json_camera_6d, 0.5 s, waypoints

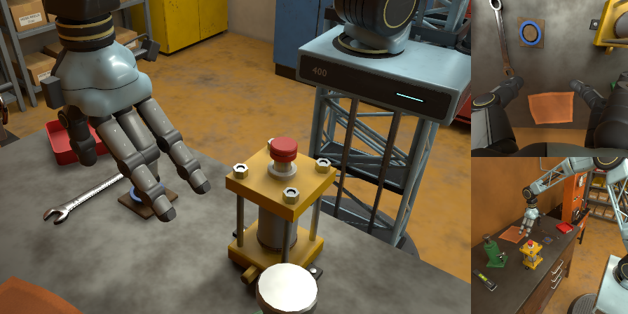R -161 16 582, 1 82 58, 79 34 -50, 89, tips 0 -63 176, 30 125 157, 0 50 178, -30 125 157. Base. Camera 1398, 0 -81 -58
{"arm": {"position": [-0.161, 0.016, 0.582], "rotation": [0.607, -0.464, 0.645, 0.794, 0.342, -0.502], "gripper": 0.089, "thumb": [0.000, -0.063, 0.176], "index": [0.030, 0.125, 0.157], "middle": [0.000, 0.050, 0.178], "ring": [-0.030, 0.125, 0.157]}, "base": [0.000, 0.000, 0.000]}

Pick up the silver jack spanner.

{"arm": {"position": [-0.191, 0.020, 0.613], "rotation": [0.600, -0.461, 0.653, 0.800, 0.333, -0.500], "gripper": 0.052, "thumb": [0.000, -0.046, 0.172], "index": [0.030, 0.125, 0.157], "middle": [0.000, 0.027, 0.160], "ring": [-0.030, 0.125, 0.157]}, "base": [0.000, 0.000, 0.000]}
